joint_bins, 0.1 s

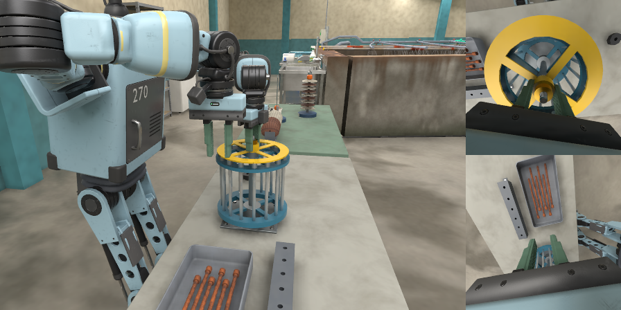R joints 122 61 -112 115 100 -85 -39, 392 -308 341, 0 0 -100, -100 -2 0, 28. L joints 90 13 -89 92 83 -90 60, 421 2 254, 0 0 -100, 32 95 0, 37. Torso joints 517. Base. Camera 559 -950 571, -20 92 -34, 98 20 -1

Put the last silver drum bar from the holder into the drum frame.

128 128 128 128 128 128 128 65 128 128 128 128 128 128 128 125 128 128 128 128
